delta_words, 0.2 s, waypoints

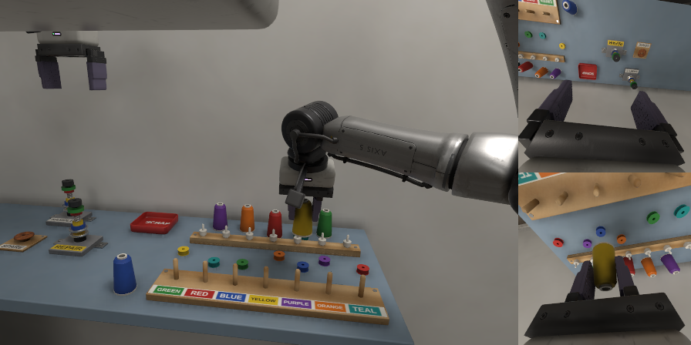R 92 235 573, 3 97 26, -99 0 12, 33. L -365 10 654, 0 100 0, -98 0 20, 94. Base. Camera 378, 1 27 96, 100 -2 0

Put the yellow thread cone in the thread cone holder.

R left 41 down 5 near 37 tipaway 0 close 5 B500500500
